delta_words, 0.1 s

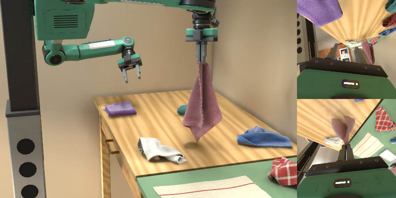R 199 351 1602, 1 99 -16, 86 -9 -51, 5. L -76 530 2037, 16 62 -77, 94 -33 -8, 54. Base. Camera 846, 0 30 95, 100 0 0

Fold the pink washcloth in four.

R left 10 up 26 away 12 tipnear 2 ccw 7 open 1 L right 13 up 4 near 9 tipnear 5 ccw 3 tipleft 3 B500500500
